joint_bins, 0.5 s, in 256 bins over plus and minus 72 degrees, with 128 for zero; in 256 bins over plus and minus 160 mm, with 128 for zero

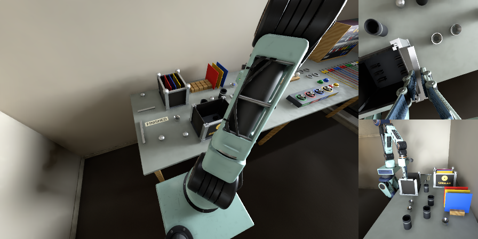R joints 48 29 -1 93 1 57 -46, 369 -397 204, 1 -1 -100, -8 -100 1, 13. Torso joints 388. Base. Head -20 52. Camera -9 110 697, 58 -21 -79, -34 -94 0

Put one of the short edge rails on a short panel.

127 126 130 131 127 127 124 1 128 128 128 128 128 128
